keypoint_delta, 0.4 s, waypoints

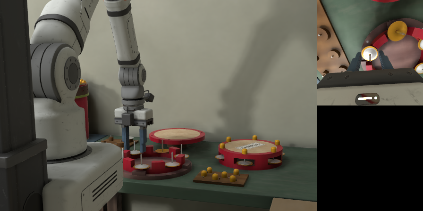R -81 351 1353, 0 100 1, 88 0 -47, 47. Base. Camera 397, 0 16 99, 100 2 0

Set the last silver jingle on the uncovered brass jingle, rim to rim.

R495452527496499502505499500
